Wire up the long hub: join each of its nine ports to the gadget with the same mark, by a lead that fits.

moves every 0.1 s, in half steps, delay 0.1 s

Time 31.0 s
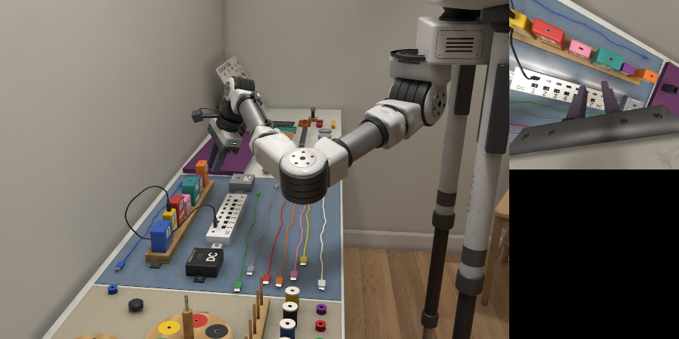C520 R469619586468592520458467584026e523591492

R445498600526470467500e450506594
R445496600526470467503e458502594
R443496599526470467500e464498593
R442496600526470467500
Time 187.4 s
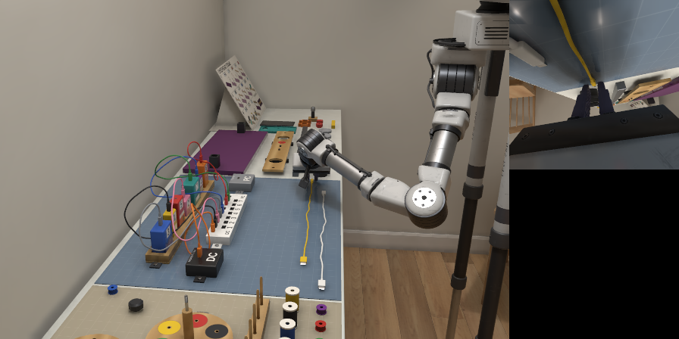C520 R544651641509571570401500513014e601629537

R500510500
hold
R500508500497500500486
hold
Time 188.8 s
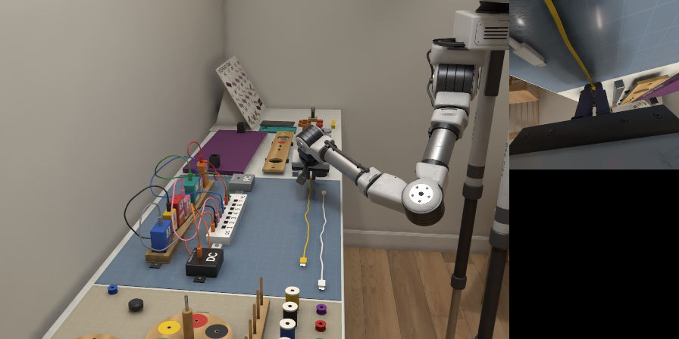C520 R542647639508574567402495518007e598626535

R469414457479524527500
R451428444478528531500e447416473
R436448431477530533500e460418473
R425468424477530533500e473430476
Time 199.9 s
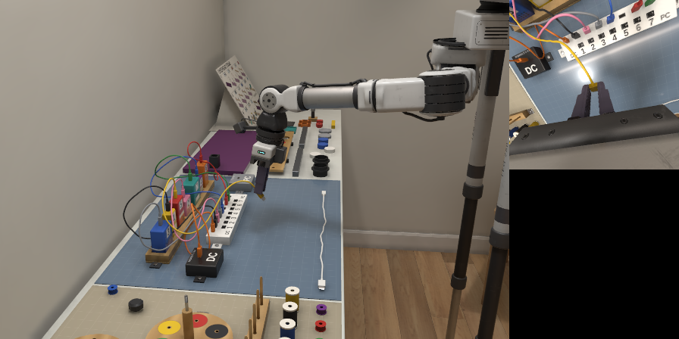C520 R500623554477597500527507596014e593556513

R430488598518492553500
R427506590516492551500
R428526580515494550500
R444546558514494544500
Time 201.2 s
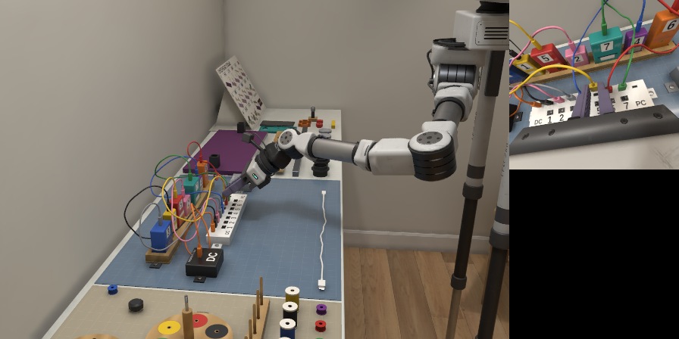C520 R478637580422562512515500599014e593590516

R500522497500500497500
R500524497
R498518499501498498500
R498516499
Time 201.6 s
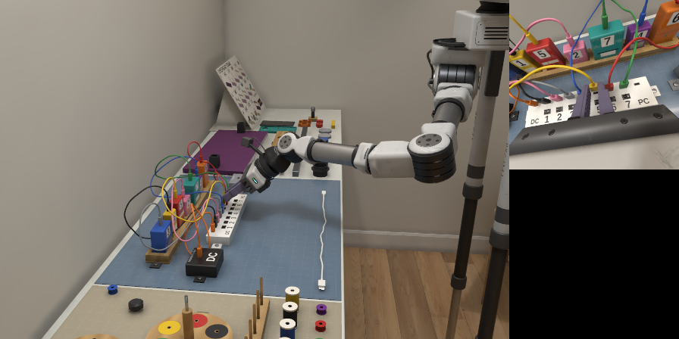C520 R478640579423563512515500599014e593592517

R500516500
R500518500
R500524500500500497500
R498530499
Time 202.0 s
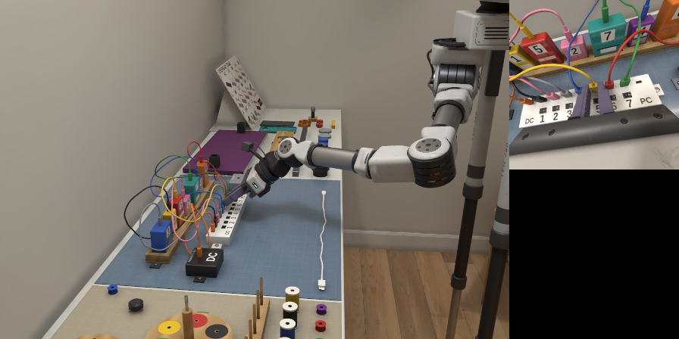C520 R478643579423562512514499599014e594595517

R498532499
R500530500
R500528500
R500516500e490486499
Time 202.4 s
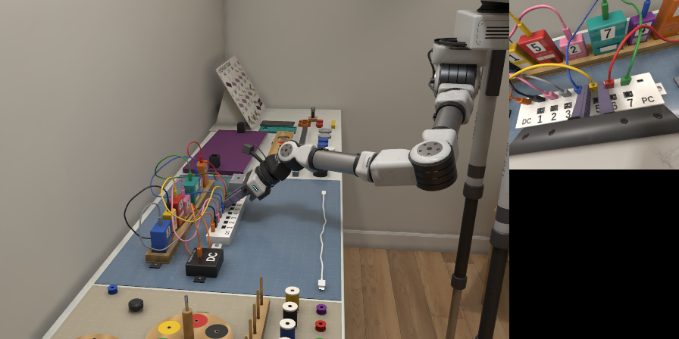C520 R478644579422561512515499599014e595597518

R500504500500500494500e491480498
R500502500
hold
hold
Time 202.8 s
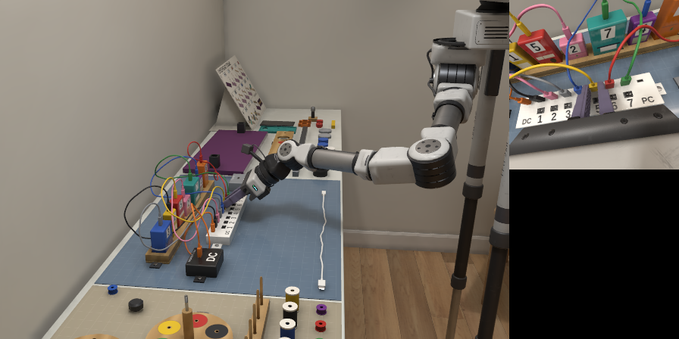C520 R478644579423562512515499599014e594595518

R500502500500500497510
R502502501500500497503
R502502501500500500500
hold
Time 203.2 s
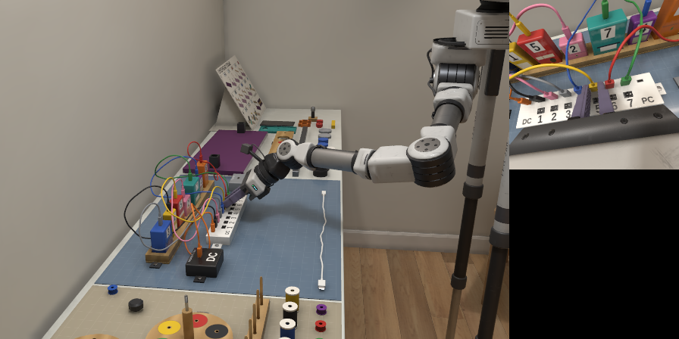C520 R478644579423563512515499599021e594595518

R500502500
hold
hold
hold
hold
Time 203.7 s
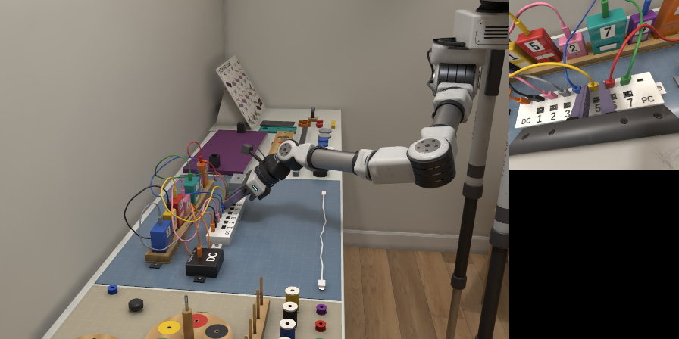C520 R478645579423563512515499599017e594595518

R514488496
R528476495501500498500
R539464494504496495500
R546460495508492488500
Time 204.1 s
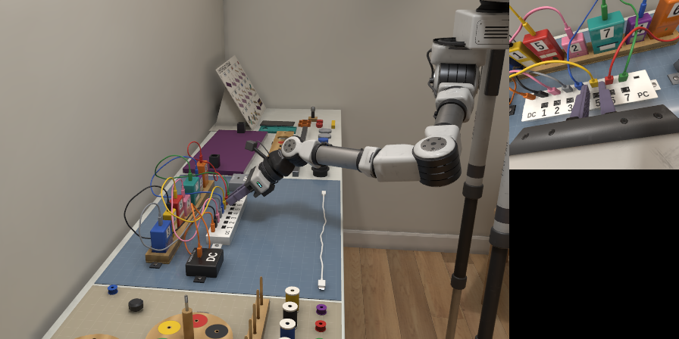C520 R482641579423563512514498599017e596593516

R549454498516484479500
R551452502519478472500e502452486
R555460510523474467500
R556472517525474466504
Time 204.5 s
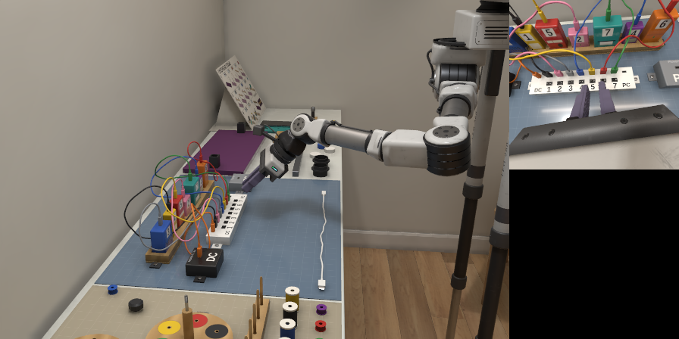C520 R493631579433573511500486599017e599586512

R558486524526474464500
R559494530526472464506
R559502536525472466500e486500507
R561508537525474466500
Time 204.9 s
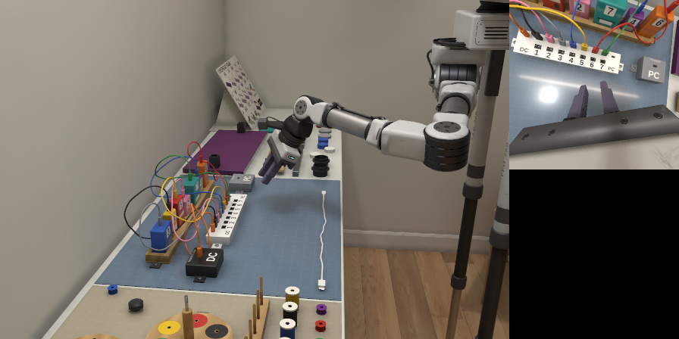C520 R505628584451586514475470592023e598584512

R559508538525474466500
R559508538526472464504
R559508538526472464500
R558506540525474466500e500520506
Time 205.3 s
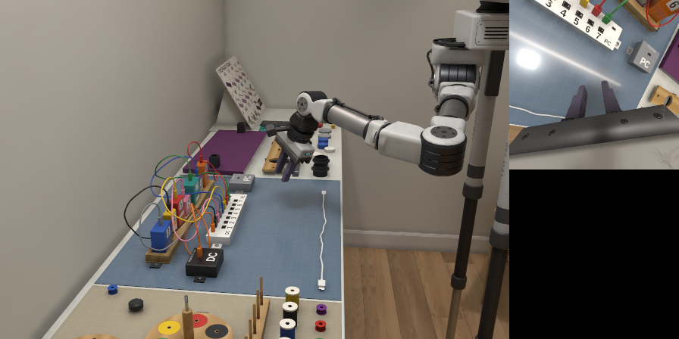C520 R518630593470592523449464578027e597587513

R558504540525474466500e503520505
R560506541525474466505e508530507
R558506540525474466500e510532506
R558504540526474464500
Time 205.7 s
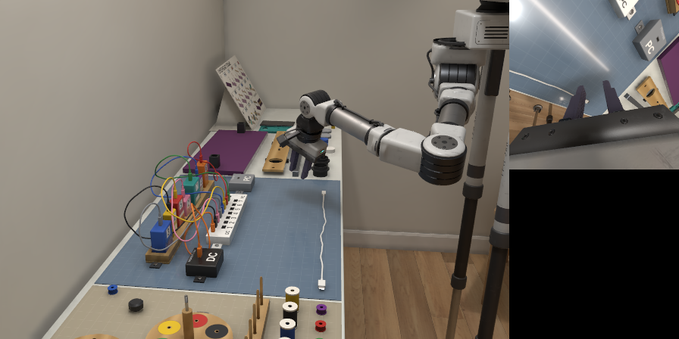C520 R531631602487592536426466559032e598592515

R558504540526474464500
R557506539525474466504
R552510537525474466500
R546516532525474466500
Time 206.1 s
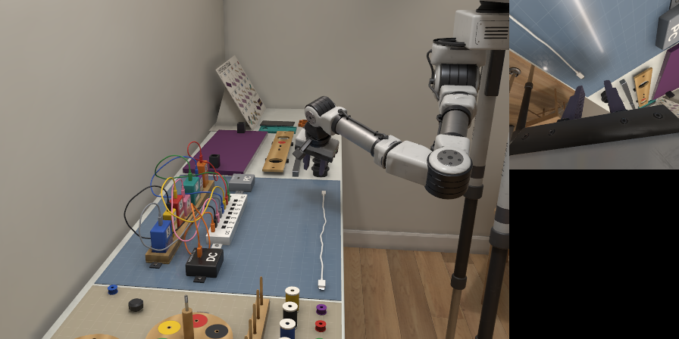C520 R543632610501585552410479537036e603600516

R536528526523474467500
R524538515522476472500
R515538507517482478500
R509530505512488484500
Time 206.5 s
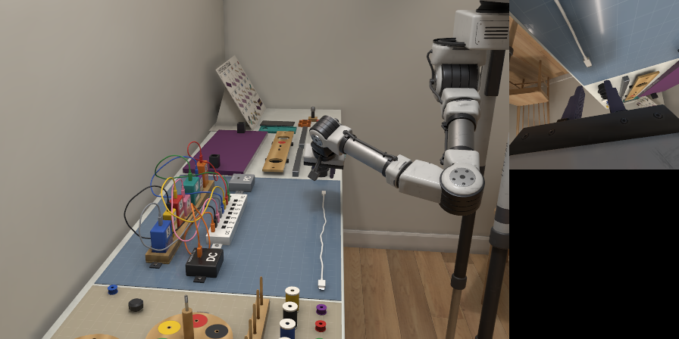C520 R550639615508574567402495517036e612611519

R503518503505494491500
hold
R501500498500500500500
R501500498
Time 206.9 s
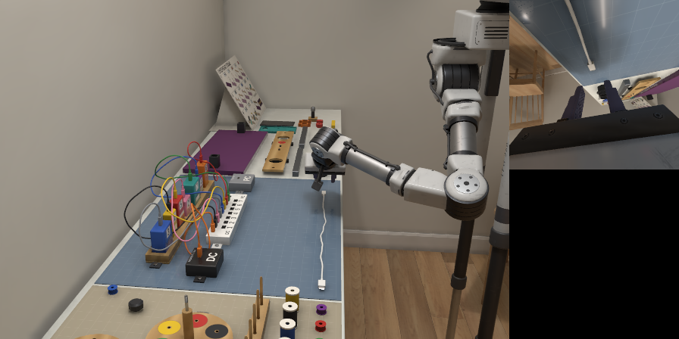C520 R550642615510571570401500513036e615615520

R500502500500500500482
R499514502
R497526500e504504501
R497532500500498500500e509506502
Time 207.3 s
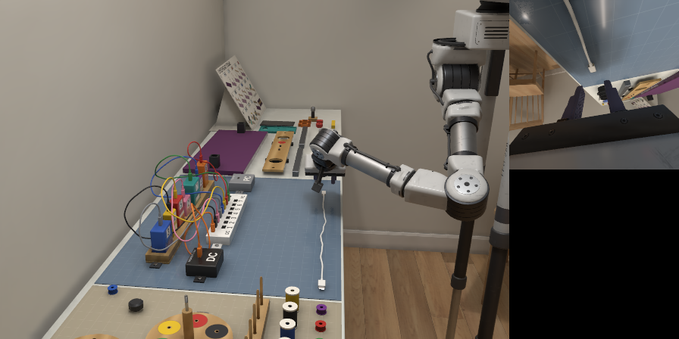C520 R550645615510571570401500514036e616616521

R497532500e510508504
R500526500e507508504
R500520500
R500518500
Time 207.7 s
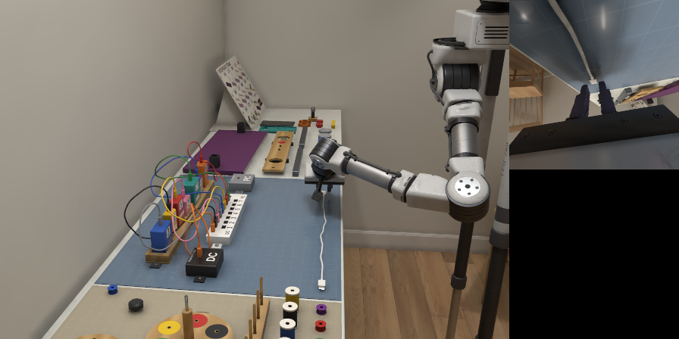C520 R550650615509571570401500513018e617617521

R500516500
R500510500
hold
R500504500500500500482
hold
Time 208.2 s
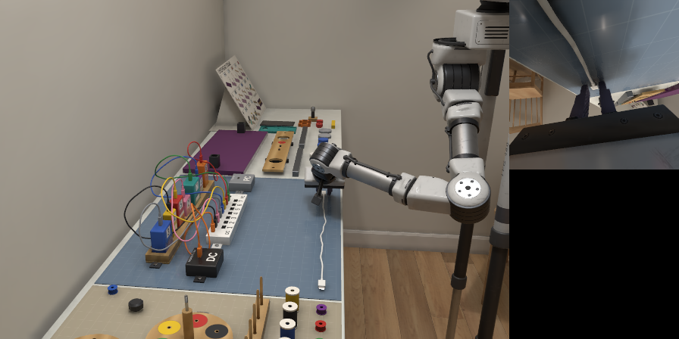C520 R550652615509571570401500513018e618618522

hold
hold
hold
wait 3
R494484500493506508500
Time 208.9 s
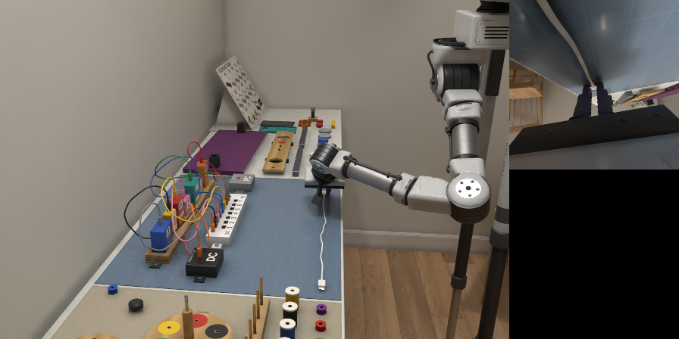C520 R550652615509570570401500513011e618618522

R490460499488512516500
R486434498483520522500
R480422493479524527500
R467424492477528533500
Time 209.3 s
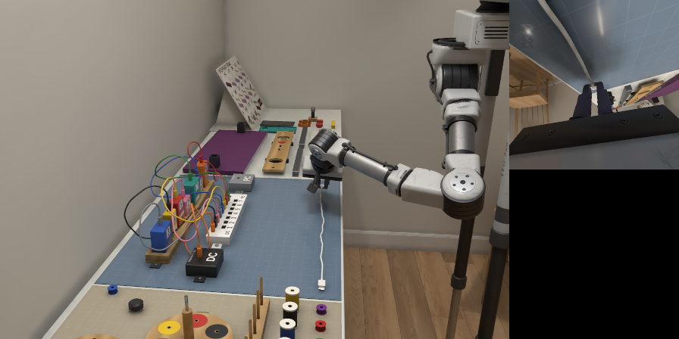C520 R548645615507577564403492521011e612613520

R454434489475530534500e426428491
R442452487474532536500e429430496
R432466483474532536500e436438503
R426476481474530536500e445446508
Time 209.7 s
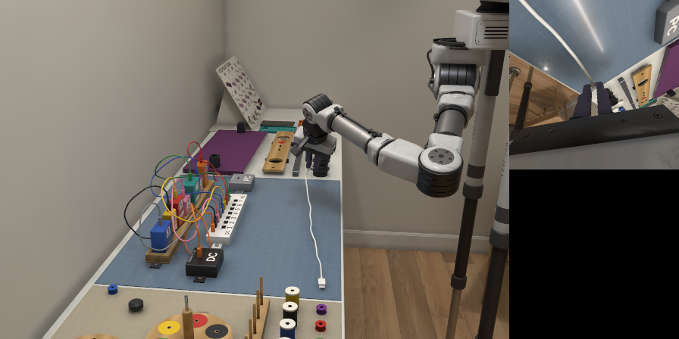C520 R539630613499588548414475545011e597598518

R422480480474530536500e451450510
R421484481474530536500e457452510
R421484481474530536500
R421482481474530536500
